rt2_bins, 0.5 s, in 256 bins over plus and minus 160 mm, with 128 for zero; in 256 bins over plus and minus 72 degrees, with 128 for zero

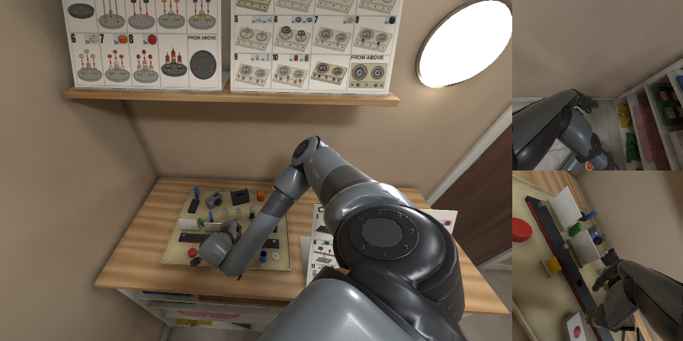R 447 -231 935, -13 -35 -93, 87 -49 6, 20, tips 17 21 123, 26 71 124, 6 44 75, -13 40 66. L 246 304 690, 26 -76 -60, -49 -64 59, 96, tips 17 13 122, 29 -106 123, 6 -107 125, -18 -107 121. Base. Head -40 42. Camera 115 -53 1618, 57 -48 -67, -64 -77 0

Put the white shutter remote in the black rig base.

0 104 124 128 127 128 92 197 128 123 129 129 134 129 128 128 129 128 128 129 128 128 128 128 128 128 0 128 128 128 128 128 128 128 128 128 128 128 128 128 128 128 128 128
